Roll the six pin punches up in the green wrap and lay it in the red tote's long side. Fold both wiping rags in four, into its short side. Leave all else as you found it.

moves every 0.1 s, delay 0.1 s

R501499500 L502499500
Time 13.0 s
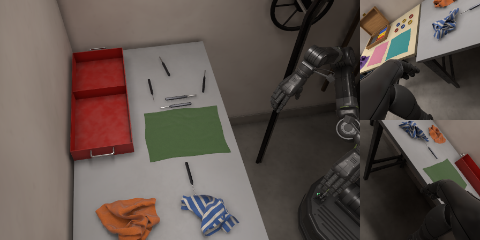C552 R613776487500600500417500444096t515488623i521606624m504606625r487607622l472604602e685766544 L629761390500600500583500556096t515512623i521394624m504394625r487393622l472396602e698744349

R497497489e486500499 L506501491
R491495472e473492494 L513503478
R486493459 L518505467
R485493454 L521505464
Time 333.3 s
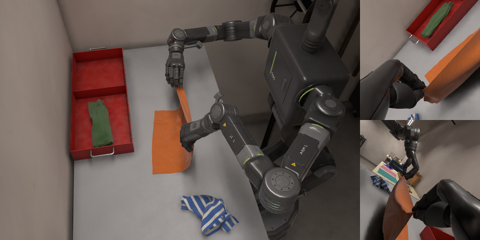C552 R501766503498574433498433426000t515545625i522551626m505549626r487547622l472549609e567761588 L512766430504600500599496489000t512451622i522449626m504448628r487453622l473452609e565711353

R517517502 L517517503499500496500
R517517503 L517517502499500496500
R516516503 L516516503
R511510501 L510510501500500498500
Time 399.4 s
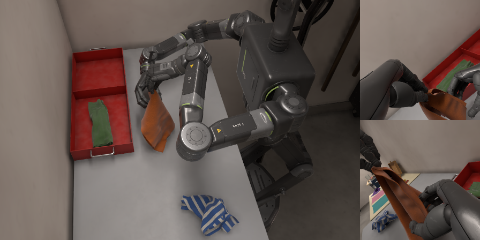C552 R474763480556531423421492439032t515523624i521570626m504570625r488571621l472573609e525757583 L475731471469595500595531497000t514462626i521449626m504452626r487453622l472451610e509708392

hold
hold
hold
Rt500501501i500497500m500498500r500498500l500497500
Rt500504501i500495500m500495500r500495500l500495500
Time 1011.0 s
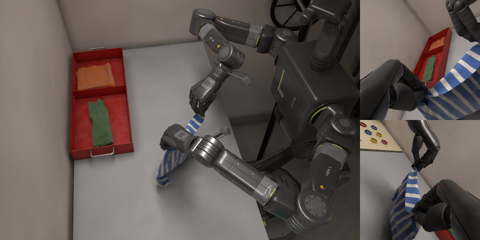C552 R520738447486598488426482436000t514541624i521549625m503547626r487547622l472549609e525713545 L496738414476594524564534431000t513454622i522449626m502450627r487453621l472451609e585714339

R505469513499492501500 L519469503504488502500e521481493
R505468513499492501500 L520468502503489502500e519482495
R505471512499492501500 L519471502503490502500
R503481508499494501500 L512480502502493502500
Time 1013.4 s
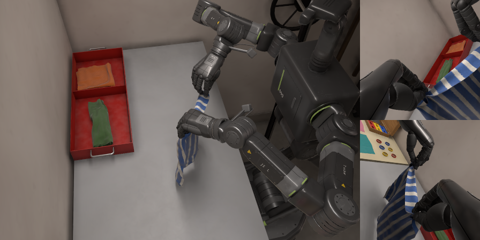C552 R522722453487598484437479426000t514541624i521549625m503547626r487547622l472549609e528710552 L506723414467591524575541448000t513454622i522449626m502450627r487453621l472451609e594706337

hold
hold
hold
hold
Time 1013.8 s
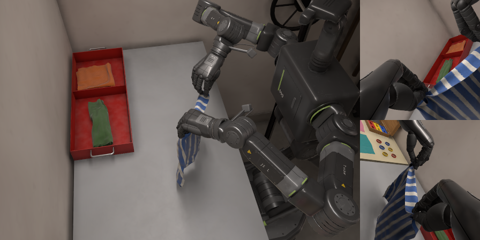C552 R522722453487598484437479426000t514541624i521549625m503547626r487547622l472549609e528710552 L506723414467591524575541448000t513454622i522449626m502450627r487453621l472451609e594706337

hold
hold
hold
hold
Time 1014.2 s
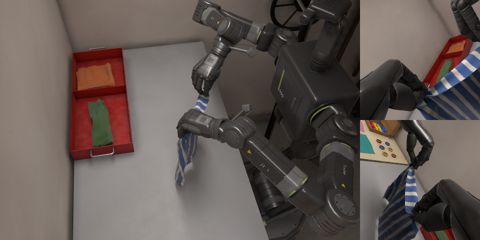C552 R522722453487598484437479426000t514541624i521549625m503547626r487547622l472549609e528710552 L506723414467591524575541448000t513454622i522449626m502450627r487453621l472451609e594706337

hold
hold
hold
hold
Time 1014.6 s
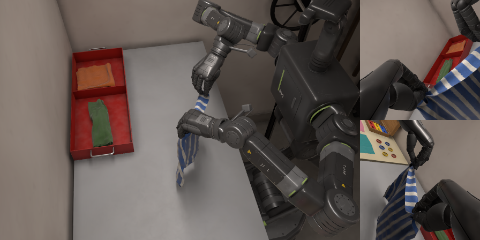C552 R522722453487598484437479426000t514541624i521549625m503547626r487547622l472549609e528710552 L506723414467591524575541448000t513454622i522449626m502450627r487453621l472451609e594706337

hold
hold
hold
hold
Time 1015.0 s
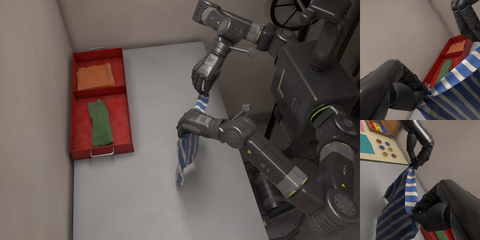C552 R522722453487598484437479426000t514541624i521549625m503547626r487547622l472549609e528710552 L506723414467591524575541448000t513454622i522449626m502450627r487453621l472451609e594706337

hold
hold
hold
R504500497500504500500 L504500497
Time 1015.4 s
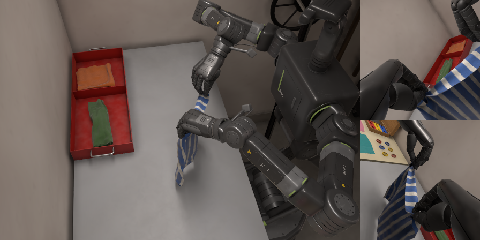C552 R522722453487598484437479426000t514541624i521549625m503547626r487547622l472549609e528710552 L506723414467591524575541448000t513454622i522449626m502450627r487453621l472451609e594706337

R506501493500508499500 L506501494
R508502491501510499500 L508502491499501499500
R509502491501511500500 L508502491
R509502491501511500500 L508502491
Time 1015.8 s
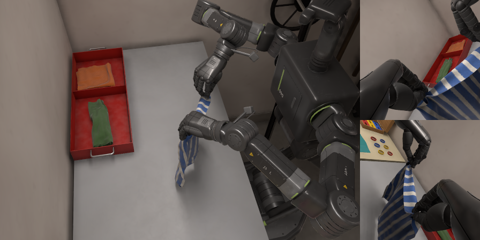C552 R524723451486598486429481433000t514541624i521549625m503547626r487547622l472549609e526706545 L508723411467592523575540447000t513454622i522449626m502450627r487453621l472451609e597708335

R508502491501511499500 L508502492500501500500
R507502492501511499500 L508502492500501499500
R508501492501511499500 L508502492499501499500
R508501492500510500500 L507502492499501499500
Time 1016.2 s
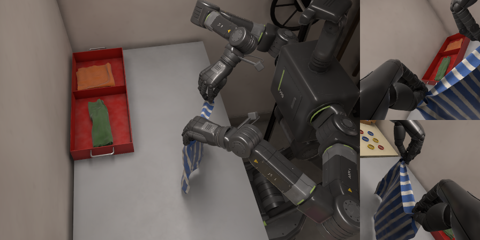C552 R526724447485598489419482444000t514541624i522549625m503547626r487547622l472549609e525701536 L510725408468592523574539446000t513454622i522449626m502450627r487453621l472451609e601710333

R508502491500510500500e501486479 L507502492
R508503492501511499500e502486477 L507501492500501500500
R508502492501511499500e504482479 L508501492499501500500
R508502492501511499500e508476481 L508502492499501499500
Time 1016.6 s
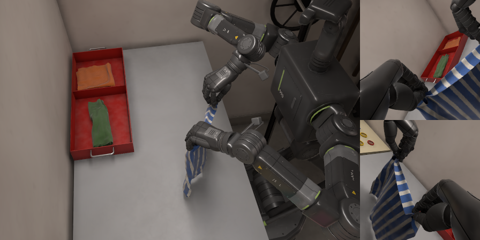C552 R529726443485599492411484457000t514542624i522549625m503547626r487547622l472549609e526696527 L513726404469592523574539445000t513454622i522449626m502450627r487453621l472451609e604712332

R507501493501510500500e510474484 L507502493499501499500
R505500496500507500500e507483489 L505501497
hold
hold
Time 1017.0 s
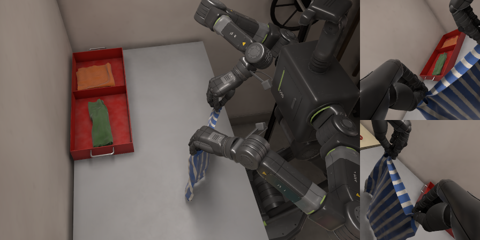C552 R532726440485599495407484467000t514542624i522549625m503547626r487547622l472549609e528688523 L515727401470593523573538443000t513454622i522449626m502450627r487453621l472451609e607712331

hold
L500499501
hold
hold
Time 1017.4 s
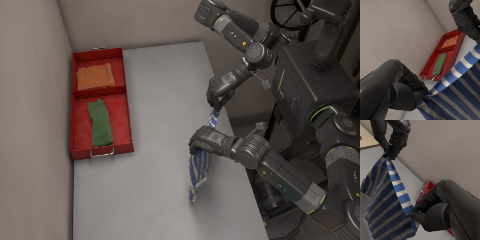C552 R531726440485599495407484467000t514542624i522549625m503547626r487547622l472549609e528689523 L515727401470593523573537443000t513454622i522449626m502450627r487453621l472451609e607712331

hold
hold
hold
hold
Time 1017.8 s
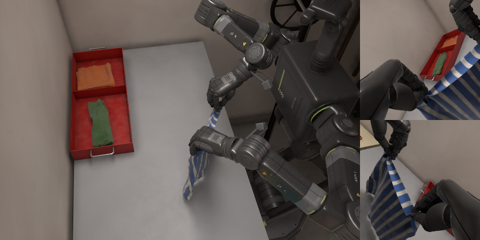C552 R531726440485599495407484467000t514542624i522549625m503547626r487547622l472549609e528689523 L515727401470593523574537443000t513454622i522449626m502450627r487453621l472451609e607712331

R500500502
hold
hold
hold
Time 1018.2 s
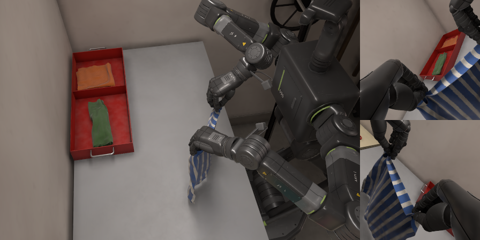C552 R531727440485599495407484467000t514542624i522549625m503547626r487547622l472549609e528689523 L515727401470593523573537443000t513454622i522449626m502450627r487453621l472451609e607712331

hold
hold
hold
hold
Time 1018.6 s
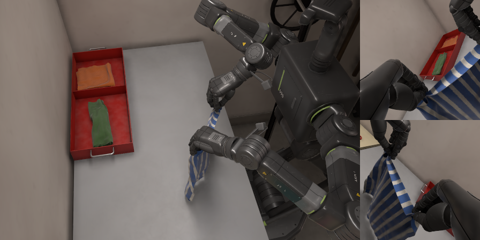C552 R531727440485599495407484467000t514542624i522549625m503547626r487547622l472549609e528689523 L515727401470593523573537443000t513454622i522449626m502450627r487453621l472451609e607712331

hold
hold
hold
hold
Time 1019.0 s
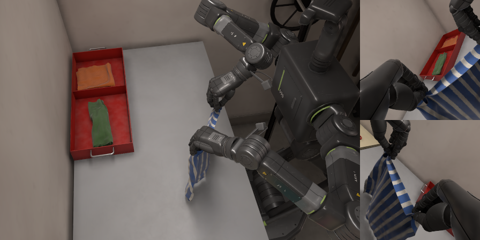C552 R531727440485599495407484467000t514542624i522549625m503547626r487547622l472549609e528689523 L515727401470593523573537443000t513454622i522449626m502450627r487453621l472451609e607712331

hold
hold
R495504504 L495504503
R489510506 L489510506
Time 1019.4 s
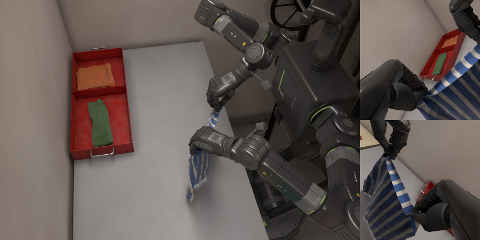C552 R531727440485599495407484467000t514542624i522549625m503547626r487547622l472549609e528689523 L515727401470593523573538443000t513454622i522449626m502450627r487453621l472451609e606712331

R484513508 L484513508
R483511509 L482511508
R482510509 L481510509
R480509509500500500500 L480509509e482497506
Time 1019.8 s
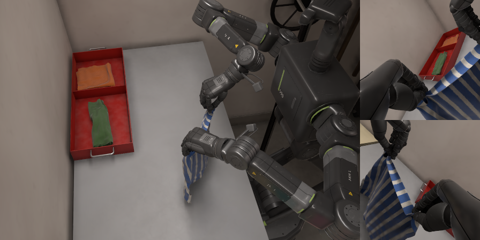C552 R524732443485599495407484467000t514542624i522549625m503547626r487547622l472549609e526694529 L508733404471593523574537443000t513454622i522449626m502450627r487453621l472451609e600713333

R479509510 L480508510e482498506
R478508511 L479507510500500501500e480497508
R478507511 L478507511
R478507510 L478506510
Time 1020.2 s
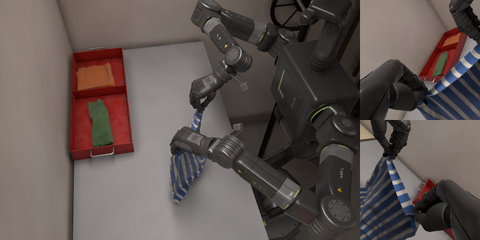C552 R515736447485599495407485467000t514542624i522549625m503547626r487547622l472549609e526699535 L499736408470593523573538443000t513454622i522449626m502450627r487453621l472451609e592712336

R478508510 L478507510
R479509510 L479508510
R481509509 L480509509500500500500
R482509509500499500500e501507513 L482509508
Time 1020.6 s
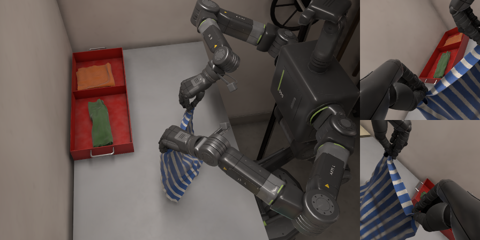C552 R506740451485599495407485467000t514542624i522549625m503547626r487547622l472549609e525703540 L490740412471593523573537443000t513454622i522449626m502450627r487453621l472451609e583713340

R483510508 L483509508499500500500
R484510508 L485510508499499499500
R485511507499499500500 L485511508499499499500
R485511508 L485510507499500499500
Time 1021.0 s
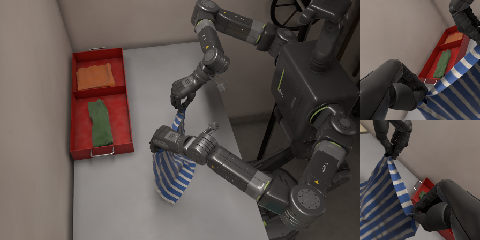C552 R499744454486599495407485466000t514542624i522549625m503547626r487547622l472549609e526707544 L483744415472593522574536443000t513454622i522449626m502450627r487453621l472451609e577714344

R485511508500499501500 L484510507
R486510507500499501500 L485509507499500500500
R491506504500499500500 L491506505
hold
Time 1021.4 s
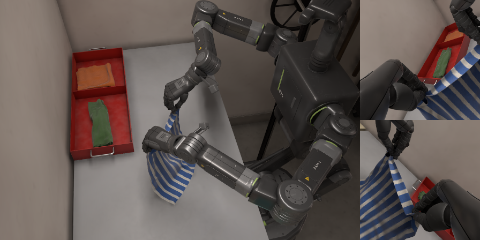C552 R493749456486599494408485464000t514542624i522549625m503547626r487547622l472549609e526710547 L477749417473594521574534442000t513454622i522449626m502450627r487453621l472451609e572716348

hold
hold
hold
L501499500
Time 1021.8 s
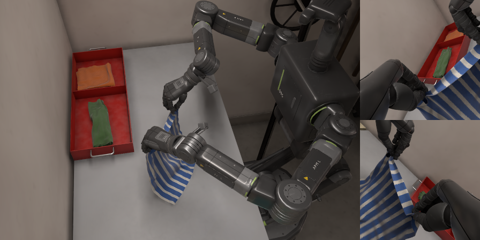C552 R493749456486599494408485464000t514542624i522549625m503547626r487547622l472549609e526710547 L477749417472594521574535442000t513454622i522449626m502450627r487453621l472451609e572716348

R501498500
L501499499
hold
L501498500
hold
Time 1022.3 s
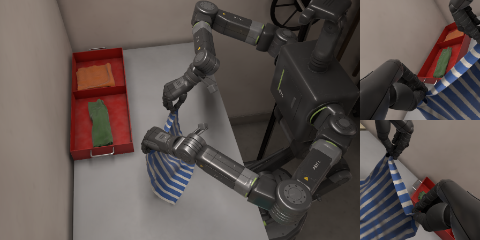C552 R493748456486599494408485464000t514542624i522549625m503547626r487547622l472549609e526710547 L477749417472594521574535442000t513454622i522449626m502450627r487453621l472451609e572716348

R501499500
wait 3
R496504503500499500500 L496504503500500499500
R490509506500498500500 L490509506499500498500
R486512509500498500500 L486512508
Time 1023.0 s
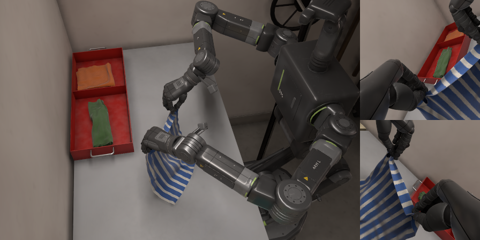C552 R492750456486599494408485463000t514542624i522549625m503547626r487547622l472549609e526712548 L476750417473594521574534442000t513454622i522449626m502450627r487453621l472451609e570717350

R486511509500498500500 L486511508499500499500e487500512
R487512508500497499500 L487511508499500499500e486501513
R488511507500497500500 L488510507498500499500
R488511507500498500500 L488511507
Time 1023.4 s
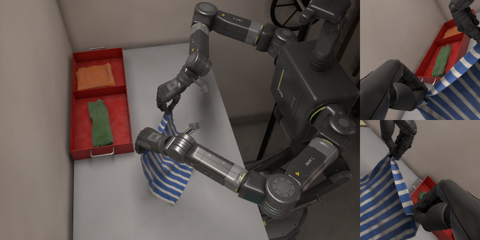C552 R486755459487599494410486460000t514542624i522549625m503547626r487547622l472549609e527715552 L470755421476595519575531442000t513454622i522449626m502451627r487453621l472451609e564718355

R488511507500498500500 L487510507499499499500
R487511507500498500500e502504506 L487511507499499499500
R486511507500497500500 L487511507499500499500
R487511507 L487511507499500499500
